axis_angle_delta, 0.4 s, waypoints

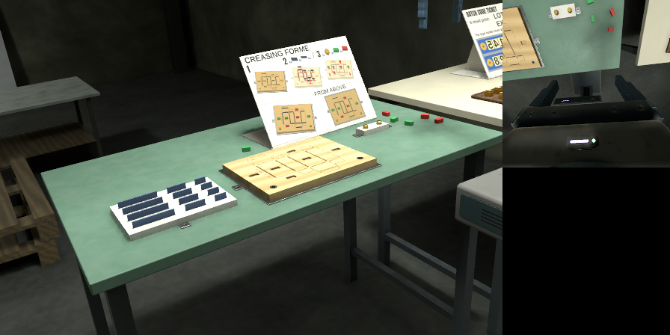R 479 -47 333, 0 0 -100, 0 -100 0, 110. Base. Camera -489 1005 517, 84 -39 -38, -46 -88 -10

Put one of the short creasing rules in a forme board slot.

position: 0.0 0.2 0.0
base: 0.0 0.0 8.0
